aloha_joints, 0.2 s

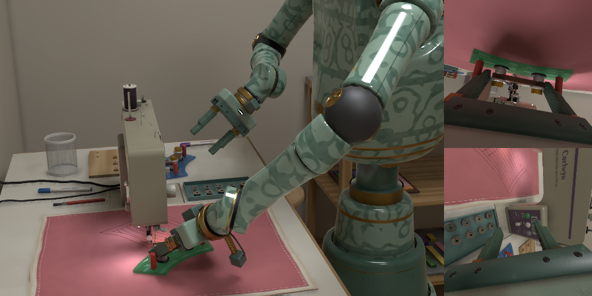R joints 25 45 -74 129 8 -89 13, 383 -145 143, 78 9 -62, 62 8 78, 60. L joints 56 41 -102 73 3 13 -130, 505 165 34, 45 -67 -59, 83 56 0, 102. Torso joints 400. Base. Camera 681 1482 696, -19 -92 -33, -98 21 -2
[0.978, 0.719, -1.775, 1.272, 0.049, 0.224, -2.262, 0.92, 0.432, 0.778, -1.287, 2.251, 0.133, -1.553, 0.222, 0.55, 0.400, 0.000, 0.000, 0.000]

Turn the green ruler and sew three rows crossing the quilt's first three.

[0.995, 0.752, -1.784, 1.322, 0.050, 0.207, -2.248, 0.92, 0.431, 0.778, -1.287, 2.250, 0.132, -1.553, 0.222, 0.55, 0.400, 0.000, 0.000, 0.000]
